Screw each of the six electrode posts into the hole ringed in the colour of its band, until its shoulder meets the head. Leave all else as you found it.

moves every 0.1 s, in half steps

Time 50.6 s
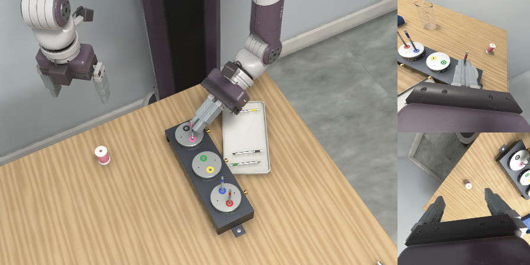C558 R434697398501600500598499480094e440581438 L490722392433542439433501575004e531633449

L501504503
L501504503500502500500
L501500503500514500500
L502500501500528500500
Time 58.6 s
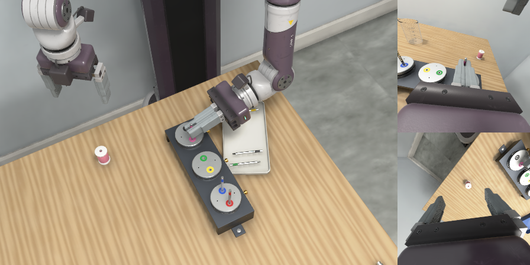C558 R434697398501600500598499480094e440581438 L487722390414521454453500588004e536646445

L497498505500530500500
L497498505500530500512
L497498505499520502500
hold
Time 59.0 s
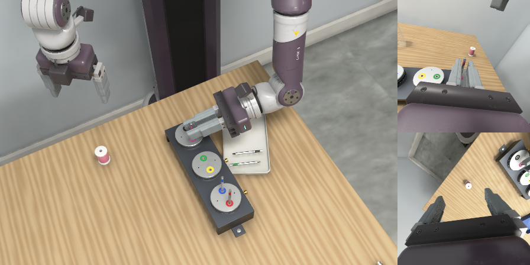C558 R434697398501600500598499479094e440581439 L486722391407521471470500595016e539649441

L502496501498500499500
hold
hold
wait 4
L500498500
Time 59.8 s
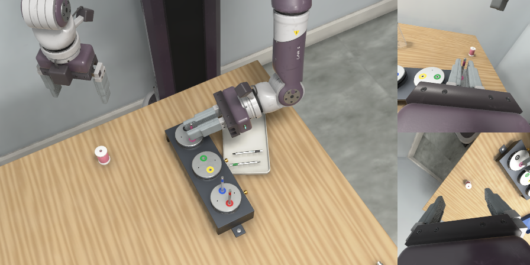C558 R434697398501600500598499480094e440581438 L486722391407522470470501595016e540649441

hold
hold
L524492509
L543486516502496501500
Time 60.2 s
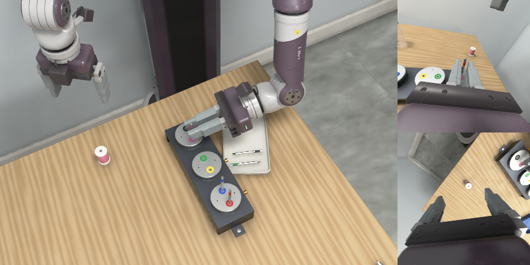C558 R434697398501600500598499480094e440581438 L487721391407522470470501595016e541648441

L540486510508480497500
L529488500515458492500
L523488493522434491500
L522490491528416493500
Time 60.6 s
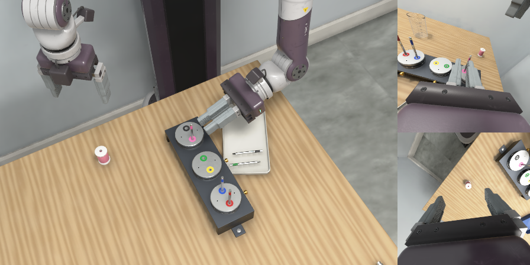C558 R434697398501600500598499479094e440581438 L495718391421530446441493581016e540637447

Re500502500 L528494493531406499500e425434540
Re500504500 L534496499532404507500e416442526
Re500504500 L535500506535418519500e433452514
L532504513538434532500
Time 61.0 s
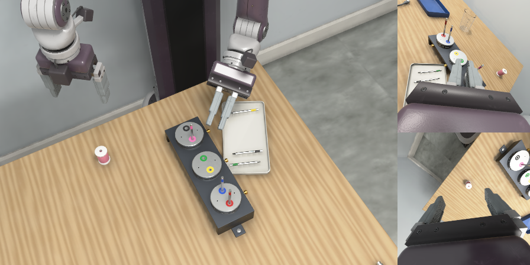C558 R434697398501600500598499480094e440582439 L502717390466545417407473523016e525625453

L534508525548440543500
L537512538559442553500
L539514548563436554500
L539516552563432548500
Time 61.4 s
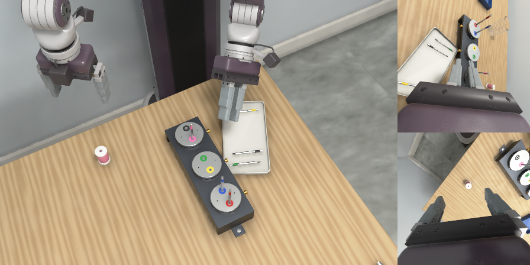C558 R434697398501600500598499480094e440582439 L509720397481568429426443465016e525614455

L538518554562428541500
L538518556563422535500
L536520559560418527500
L536522559558420519500
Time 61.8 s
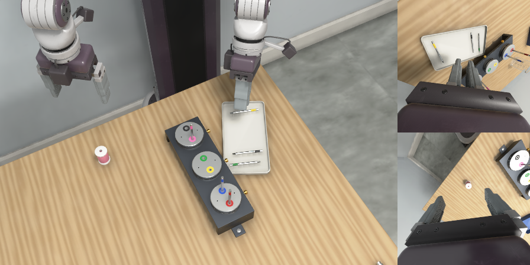C558 R434697398501600500598499480094e440582439 L517724408491589455471455416016e527606454

L529522550547434514500
L524520538534452508500
L516520523522474510500
Re498500499 L502520510510494516500e527540535
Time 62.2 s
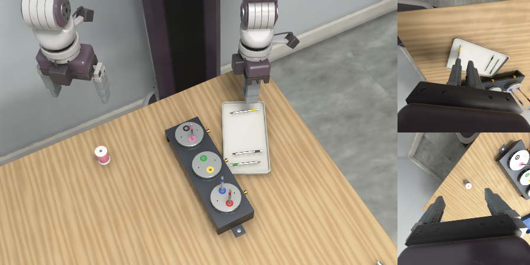C558 R434697398501600500598499480094e440582439 L523729417494598483517485403016e530609454

Re500498500 L493516505503504521500e526540533
L494514504502504523500
L495514502503504521500
L491524505506506534500
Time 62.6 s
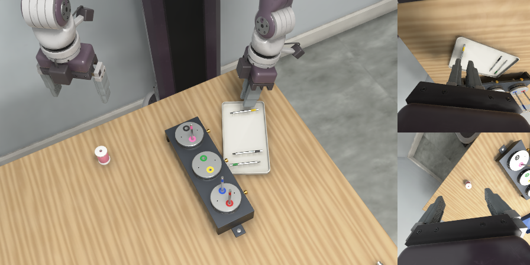C558 R434696398501600500598499479094e440582439 L521733418478597487516490402016e536618459

Re500498500 L486532506510510554500e553566472
L489524504506508547500
L496510498502502523500
hold
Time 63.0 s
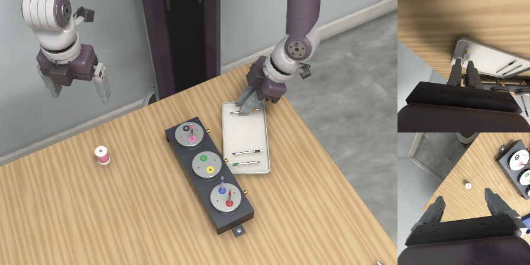C558 R434697398501600500598499480094e440582439 L519739418450587494512500401016e544628455

hold
L500498504498500499500
hold
L502500501
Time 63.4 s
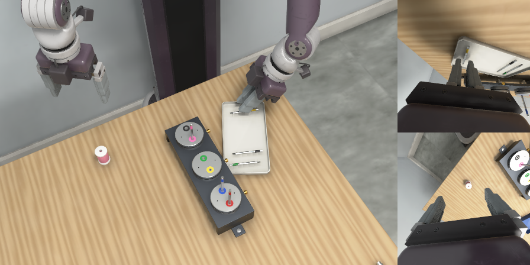C558 R434697398501600500598499480094e440582439 L519738418450587493512499401016e544628455

L502504501e503500488
L501512503500502500500
L501514503
L501510503e500510491
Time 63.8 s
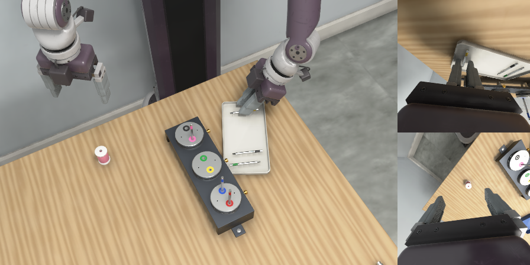C558 R434697398501600500598499480094e440581438 L519741418450586494511500401016e544630453

L501506503e500506491
L501506503e501504494
hold
L500500500
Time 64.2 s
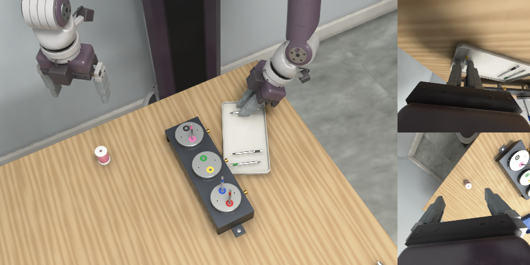C558 R434697398501600500598499480094e440581438 L519742418450586494511499401016e544631452

hold
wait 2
L499498502500500500484
hold
hold
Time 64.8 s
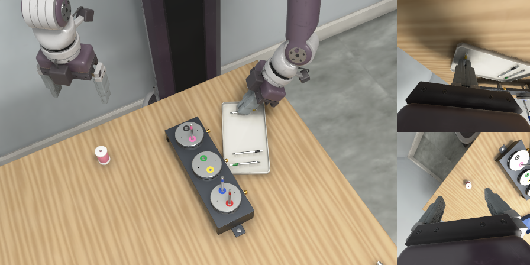C558 R434697398501600500598499480094e440581438 L519742418450587494511500401004e544630452

hold
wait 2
L504484502497500492500
L506470501497498479500
L513466502494492453500
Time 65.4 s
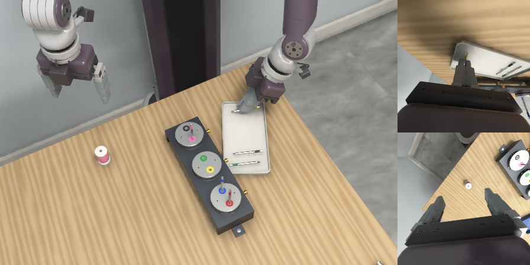C558 R434697398501600500598499480094e440581438 L520739418457590492512497401003e542626454

L520466501491490431500
L514462494487494440500
L502460486482506463500
L491462472472530480500
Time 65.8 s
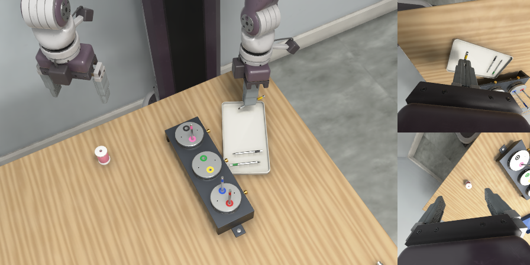C558 R434697398501600500598499480094e440581438 L522731416496598481511481402004e528609450

L480460453460554487500
Re501500498 L475460441449568482500e510528591
L472460433441576476500e501522545
Re498498499 L466462428437578470500e491512491
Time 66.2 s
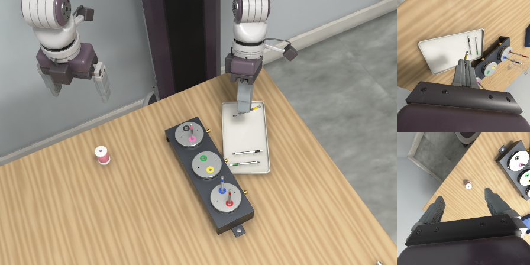C558 R434696399501600500598499479094e440581438 L517723403493586449461450422004e529612464

Re499500502 L459464427436574463500e483512461
L463468429436568454500e481526457
L467468431437562447500
L471474440445554445500
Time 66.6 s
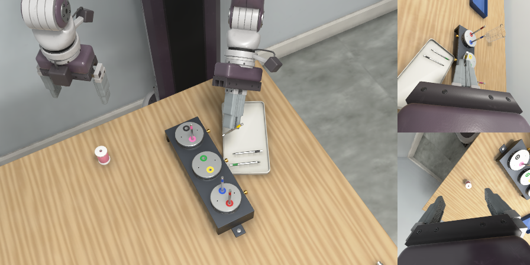C558 R434697398501600500598499480094e440581438 L509716387482559421416450481004e525617456

L473482449458546444500
L473496458472542451500
L476510466486542460500
Re501500498 L479518474493542468500e515526483
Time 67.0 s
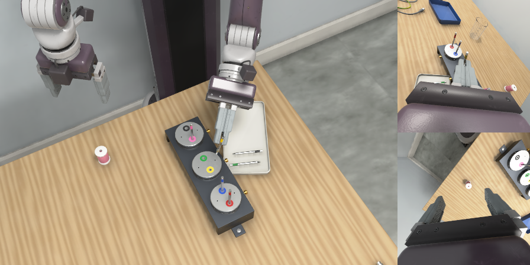C558 R434697398501600500598499480094e440581438 L503715377474548416404484521004e525624452

L482522478494542475500
L485520486495536482500
L491516491497528488500
L495510496499518493500
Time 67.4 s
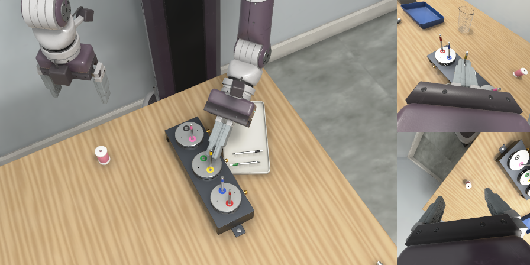C558 R434697398501600500598499480094e440581438 L499719372460550423411500546004e528629448

hold
hold
hold
L501506503
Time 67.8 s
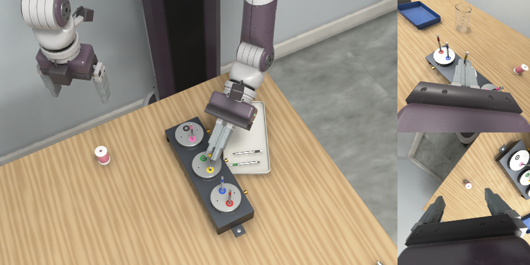C558 R434697398501600500598499480094e440581438 L499720372458550425413501549004e528630448

L501512503
L501510503
L501506503498500499500
L501502503
